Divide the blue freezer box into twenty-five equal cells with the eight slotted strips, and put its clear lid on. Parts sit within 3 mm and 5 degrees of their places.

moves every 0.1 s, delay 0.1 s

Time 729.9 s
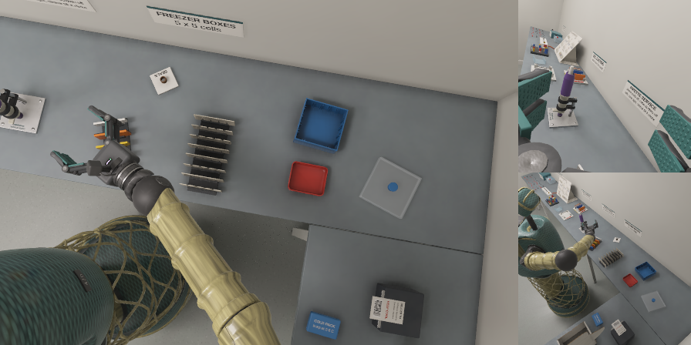C583 R406694296422510561561495579112e516631177

hold
R502502501499500498500
R505505503498499495500
R510508507497499492500
R515512510496499488500
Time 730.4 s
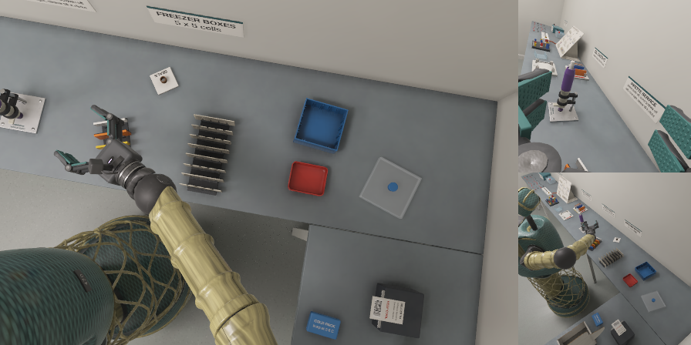C583 R407696297422514560560494580112e514629177

R520516513494501484500
R522518514493503483500
R523518515492505483500
R525518515491507484460
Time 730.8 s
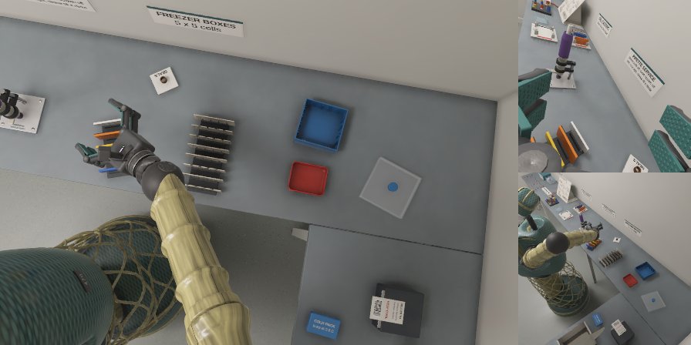C583 R416703303428536560560487579112e501612181

R524518515491510485460
R522518515491513487460
R522517514491515490460
R521516513491516492460
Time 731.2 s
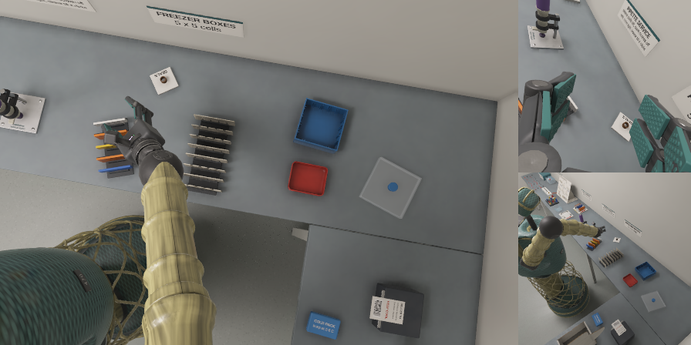C583 R427711309447557563568485571066e485598186

R518514512491517494460
R516513511492517496500
R514512510492518497500
R514511510493519499500
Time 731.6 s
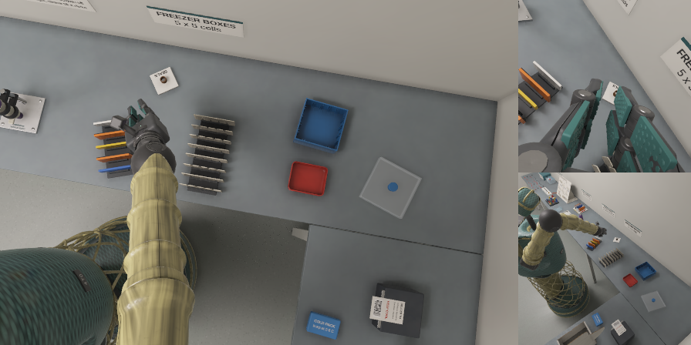C583 R435717314468569565583487555017e477595192

R512510509494519500500
R514509508495519501500
R512508507496519502500
R509507507497518502500
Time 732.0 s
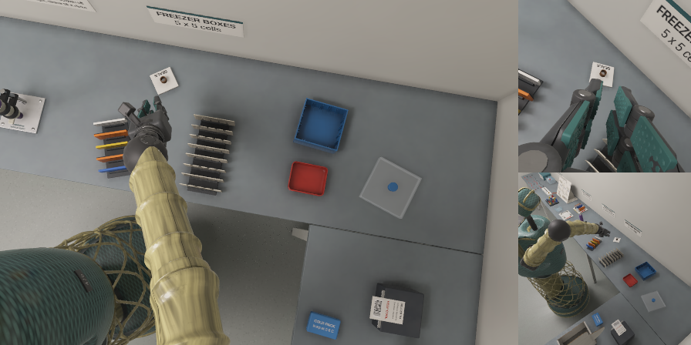C583 R441721318486574565595491530017e489605193

R509507507497518501500e502509512
R510507506498519502500e499506513
R509507506499520502500e499507514
R508505505500519501500
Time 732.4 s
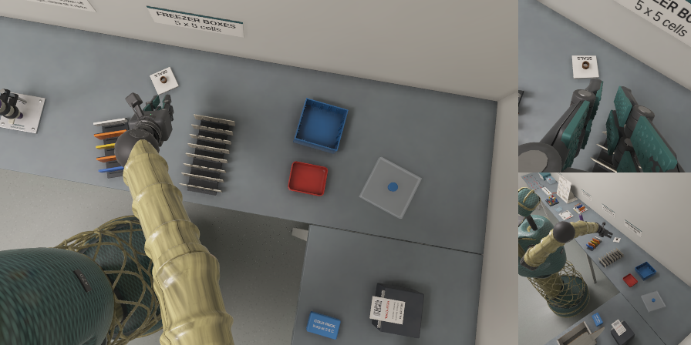C583 R445724321502577564600495503017e491610198

R507505505500519501500
R507506504500519501500
R507506504501519501500
R507505504502519501500
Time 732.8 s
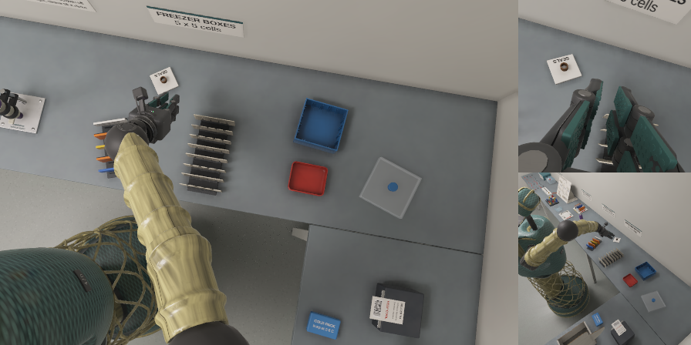C583 R448727323519577561597497474017e490612204

R507504503502519500500
R506503503501519500500
R505503503502519499500
R505504503502519499500
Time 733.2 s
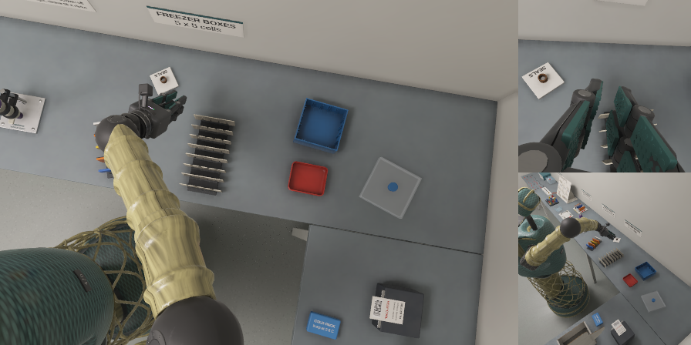C583 R451728325535576555585498448017e486614211

R506504502502519499500
R505503502502519499500
R505503501502519498500
R505503501502519498500
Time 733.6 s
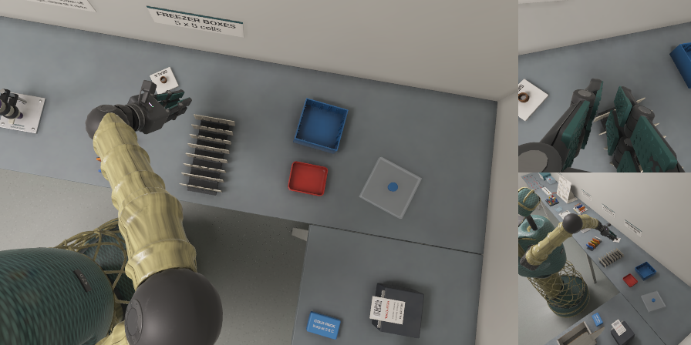C583 R454730326551573545567500426017e479614220

R504503501502519498500
R504503502502519497500
R504503501501519497500
R504503501501519497500
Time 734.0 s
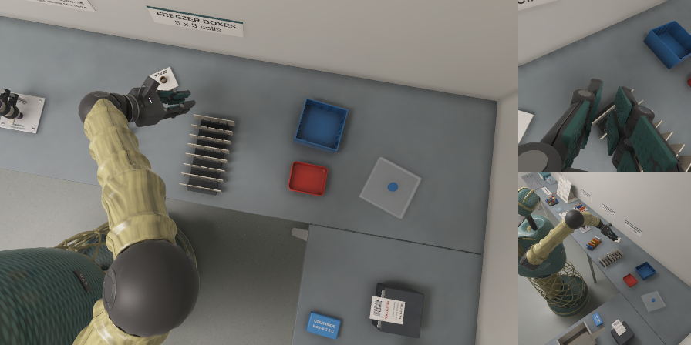C583 R456731326564570531543500410017e472616228

R504502501501519496500
R504502500501519496500
R503502500501519496500e490515519
R504502500500519496500e501523518
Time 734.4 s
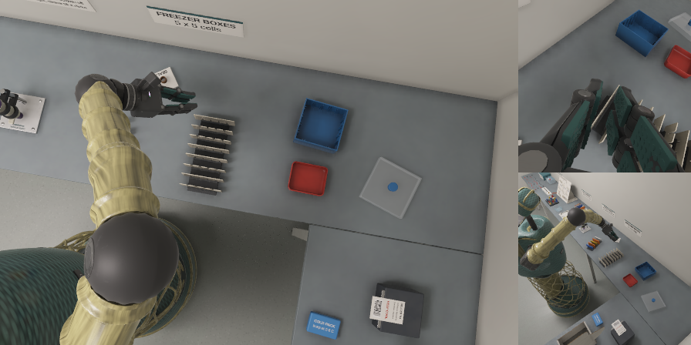C583 R458732326574566512516500401017e464619237

R504502500500518497500e499521517
R503502500500516497500e492515516
R501501500500513497500
R501501500500509498500
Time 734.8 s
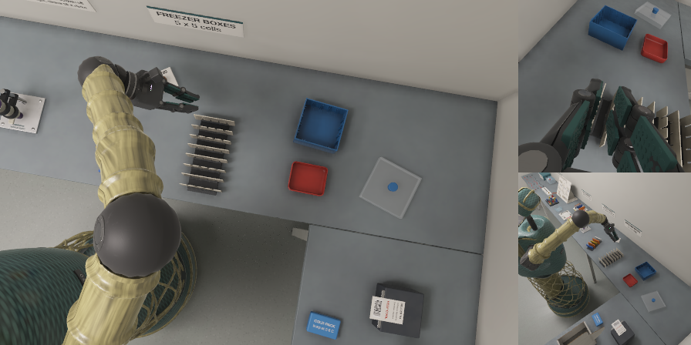C583 R459733326577563492490500401017e463627244

R502500500500505499500
R501500500500502499500
hold
hold
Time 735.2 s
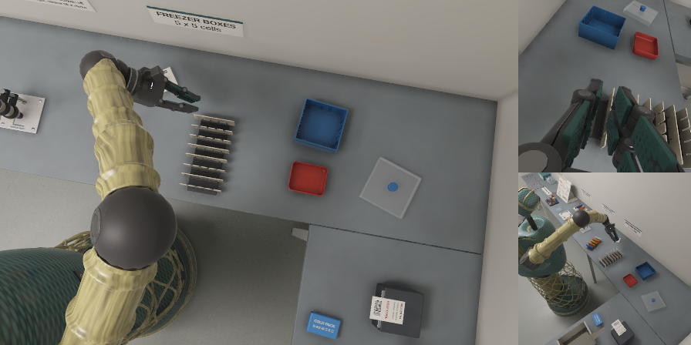C583 R460733326578561487483500401017e461629247

R500501499
R503506496
R505513494
R509522489e514513500
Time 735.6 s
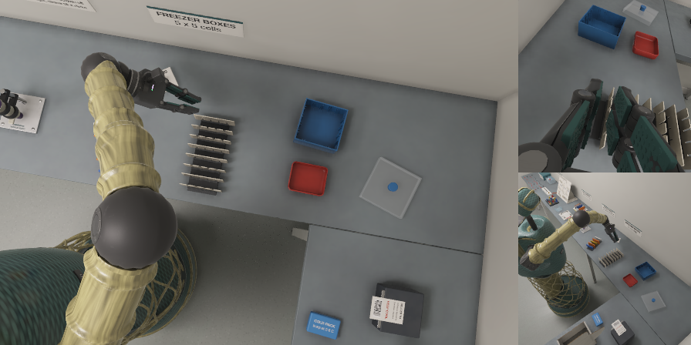C583 R460735325578561487483500401017e461629247

R512530485e528525499
R514533484e527526499
R512532486e517520501
R506528491e508515503
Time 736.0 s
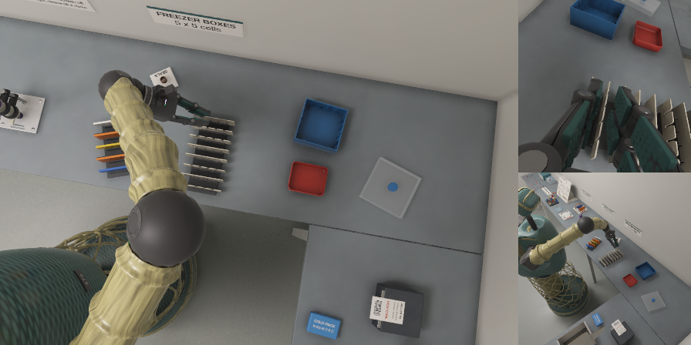C583 R466748319578561487483500401017e470638246

R503523495
R502519498
R501515499
R499509500
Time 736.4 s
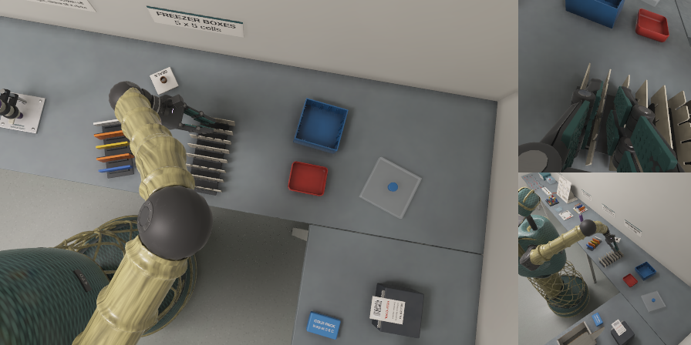C583 R467758318578561487483500401017e472643248

R499503500
R500500500
R500500500500500500483
hold
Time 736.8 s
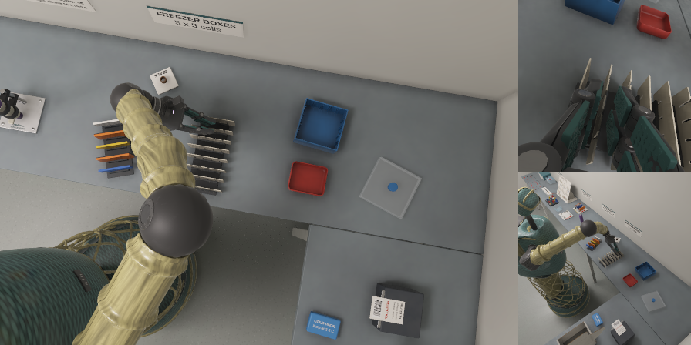C583 R467759317578561487483500401017e472645249

hold
hold
hold
hold
R500491500
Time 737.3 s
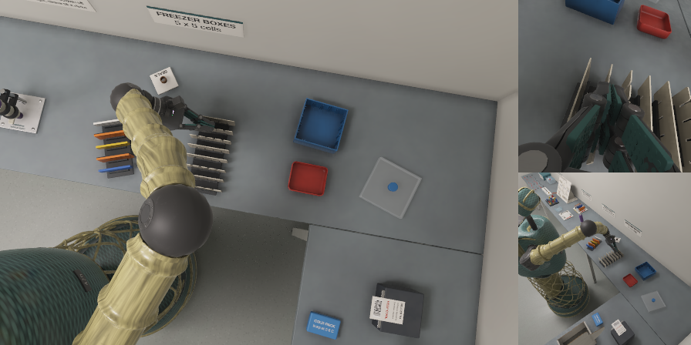C583 R467760318578561487483500401001e472645249

R500482500
R500470499
R501463499
R511461502
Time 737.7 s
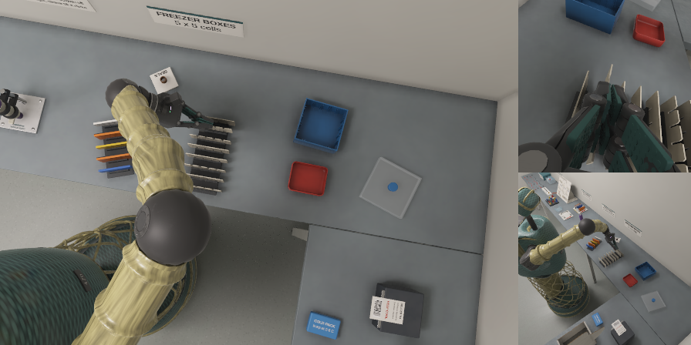C583 R467750317578561487483500401001e472640247

R523466504500501501500
R538478507500502501500
R548490508500503501500
R552496509500502501500
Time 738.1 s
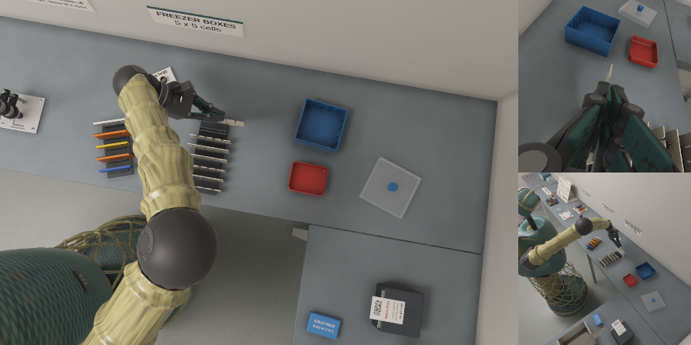C583 R479738320577562485481500402001e476633239

R552497510500502501500
R553497509501502501500
R553498509501502501500
R554500509
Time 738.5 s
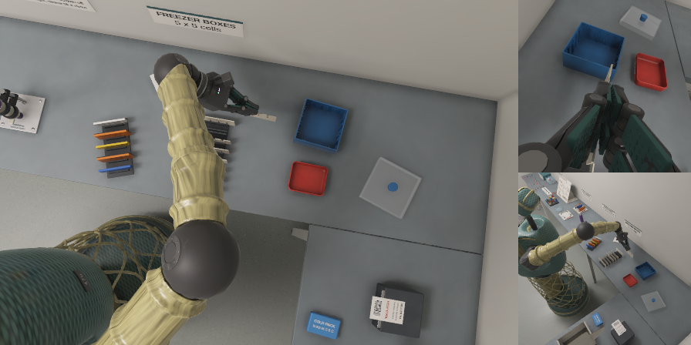C583 R502737324575564482477500403001e484636235

R552503510501501501500
R552504510501502501500
R552505509501502501500
R548506508501501500500
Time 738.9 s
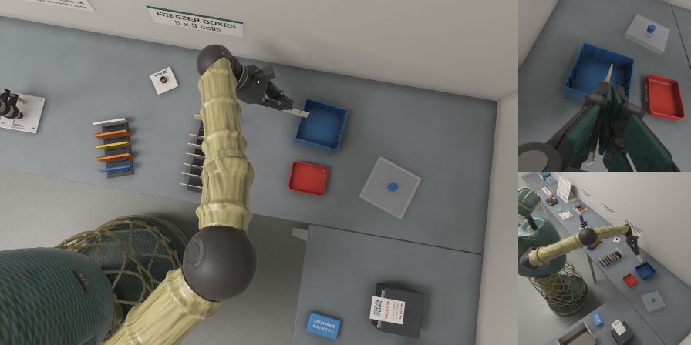C583 R525738328572566480474499404001e490643233

R541507507501501500500
R530505506
R519503504
R509501502500500500500
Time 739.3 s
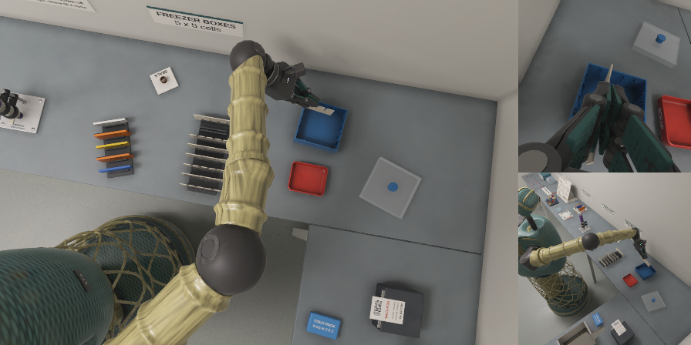C583 R541741331572567479472500404001e494651233

hold
hold
R499500501
R500501500
R507504500
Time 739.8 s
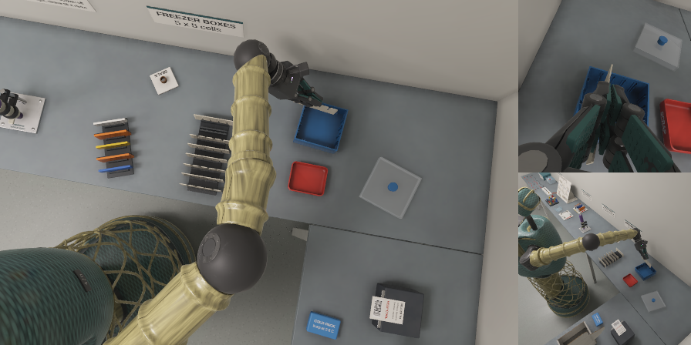C583 R543741331571567479472500404001e494652234

R514508499
R519512498
R519513498
R513511499
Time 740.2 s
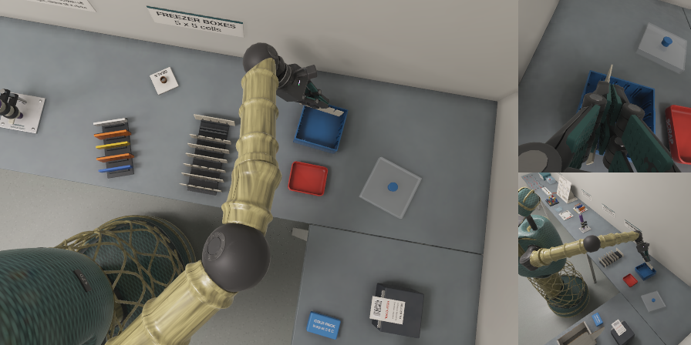C583 R549745331571567479472499404001e496656234

R506509499501499500500
R503505499
R502502499
R502501500
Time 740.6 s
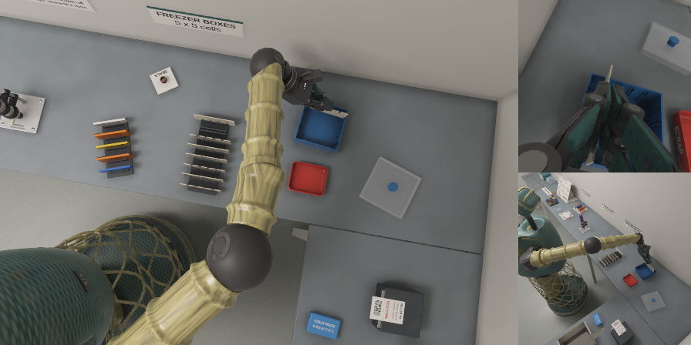C583 R552748330571567480473500404001e497659234

R502500500
hold
hold
hold
R499501500499500498500
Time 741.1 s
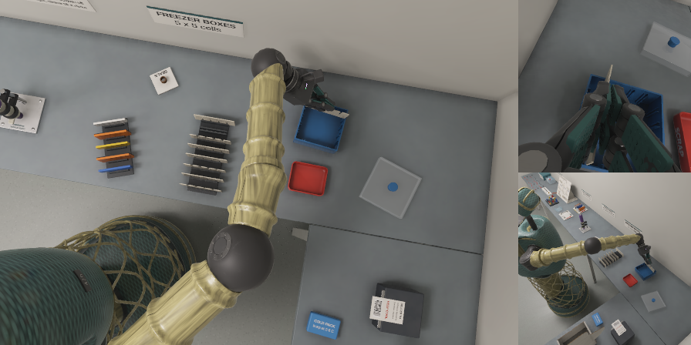C583 R553748330571567480473500404001e498659233

R498503500499500497500
R498504500499500496500
R498504500499500496500
R498505500
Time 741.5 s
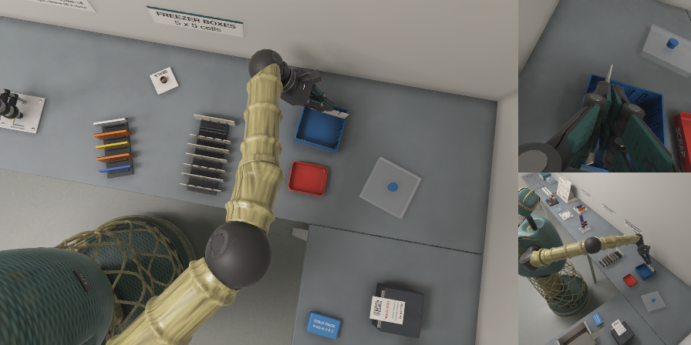C583 R552750330574564479473500404001e497659235

R498506500499500498500
R499509500
R499512501
R500514500
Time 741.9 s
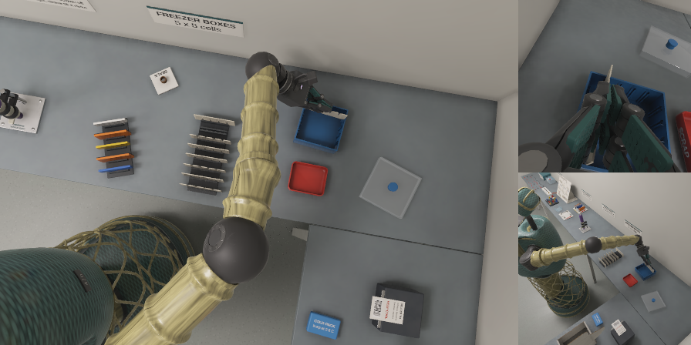C583 R552752330576561478473500404001e495661237

R500515500
R500513500
R500510500
R500506500
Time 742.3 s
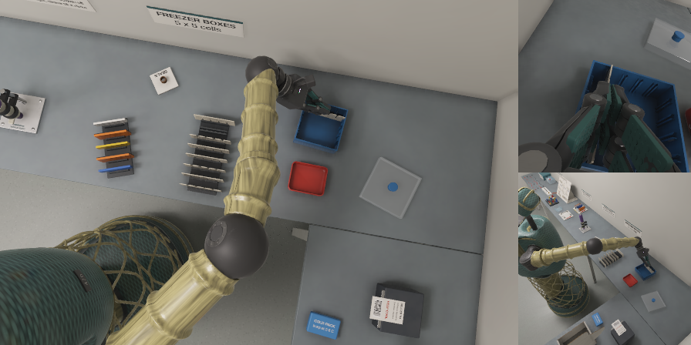C583 R552759330576561478473500404001e496665238

R500503499
hold
R500501500
hold
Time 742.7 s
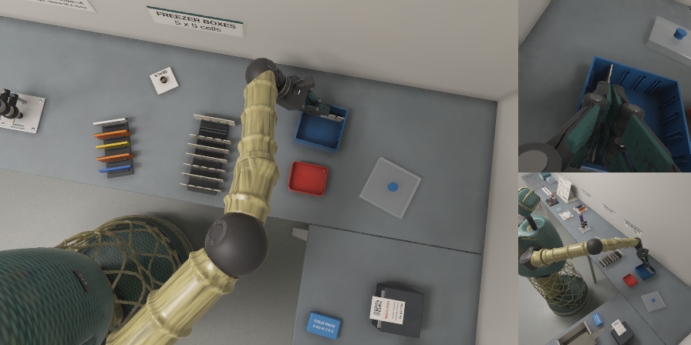C583 R552760330576561478473500404001e496666238

hold
R500501500500500500510
R500501500500500500507
hold
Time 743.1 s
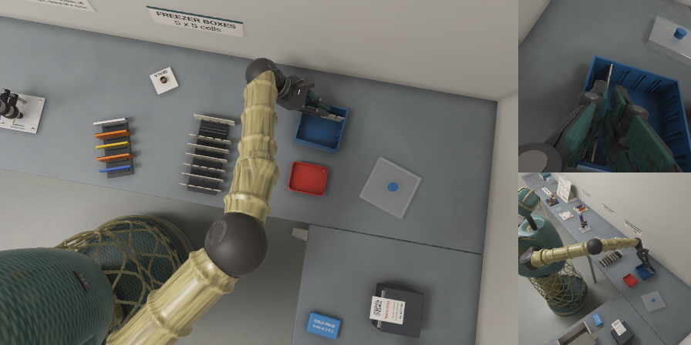C583 R552761330576561478473500404015e496666238

hold
R500499500
hold
hold
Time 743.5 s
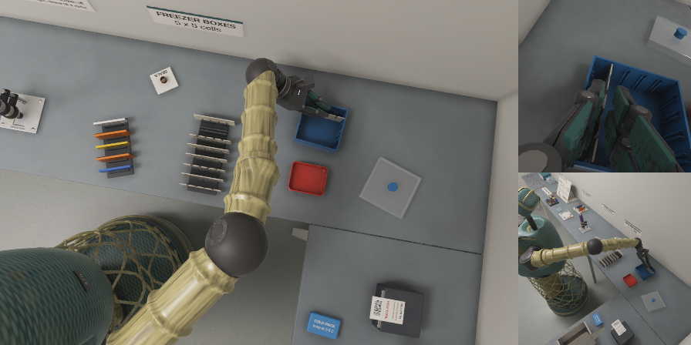C583 R552761330576561478473500404013e496666238

hold
R500492500
R500483500
R499472499
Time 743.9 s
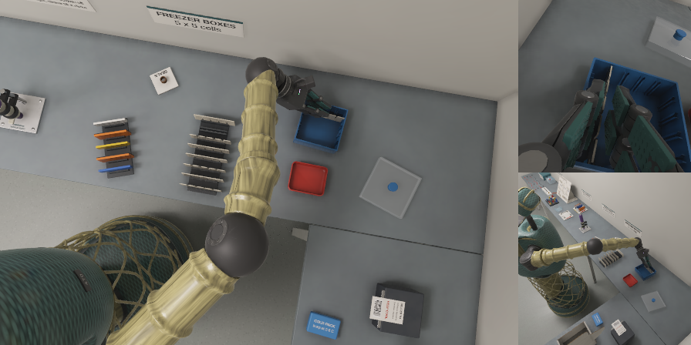C583 R552759330576561478473500404013e496666238

R495467498
R480472496
R463482494500499501500
R453489492
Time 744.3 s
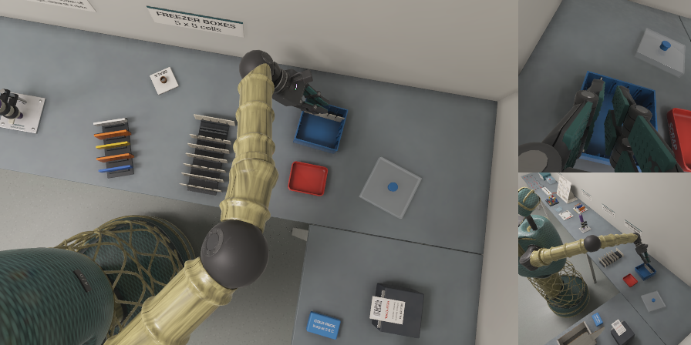C583 R546747329576561479473500404013e495657235

R450493490500499500500
R449496490500498500500
R449497490
R449498490499499501500
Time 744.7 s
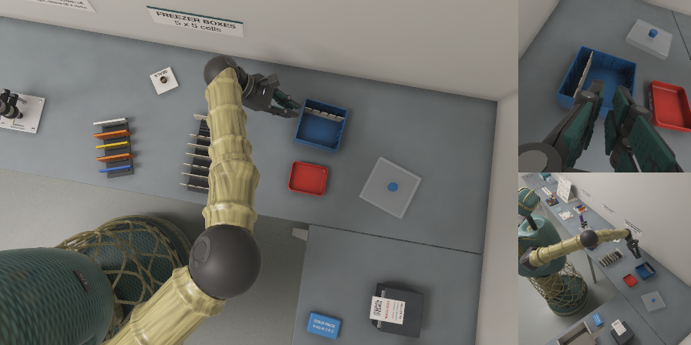C583 R525744325577561482476501403013e492646233

R449500491499498501500
R449501491
R448501490500499501500
R448502490
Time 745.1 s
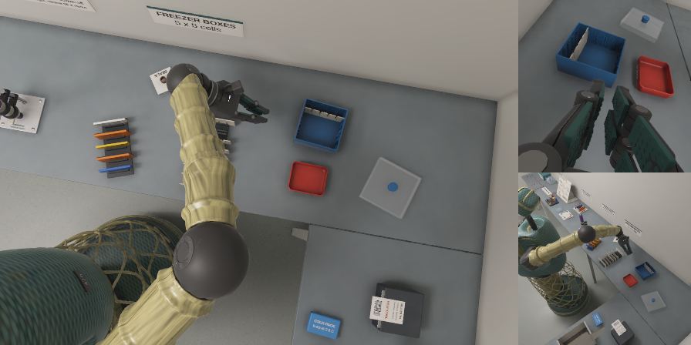C583 R503743320577562483479500402013e487640234

R449502490499499500504
R449503490499498500500
R449504490
R453504491500499501500
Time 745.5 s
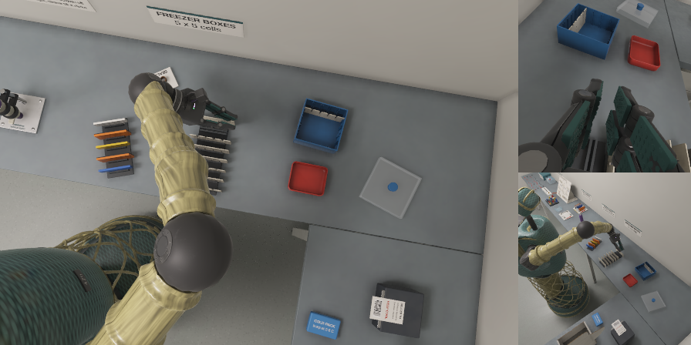C583 R481744316577562486482500402017e481637237

R460503493500499501500
R471503495
R481502496
R491501498499500500500
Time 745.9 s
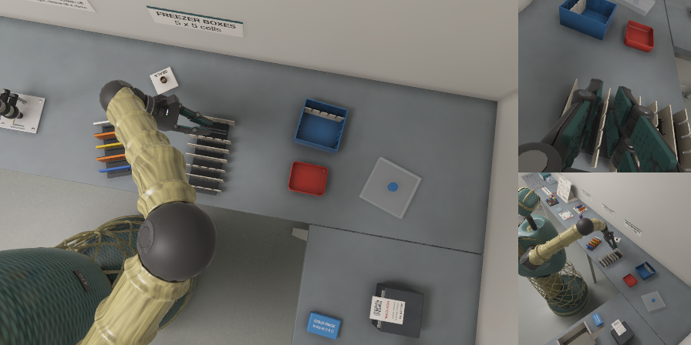C583 R466745313577562487483500401017e475635241

hold
hold
R501505498
R502511496
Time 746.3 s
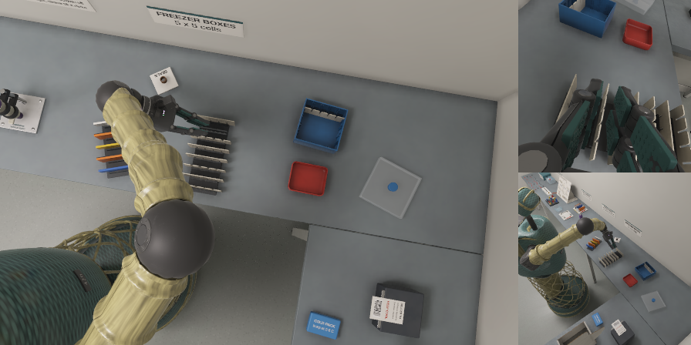C583 R464745313577562486483500401017e474636242

R503517494
R503519494
R502520496
R500519499
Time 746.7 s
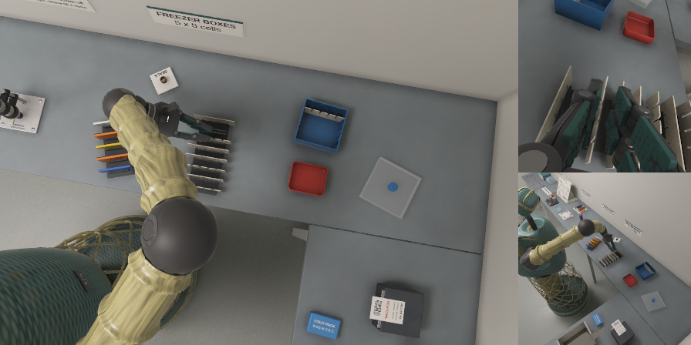C583 R466753310577562486483499401017e475639243

R500516500
R500512500
R500507499
hold
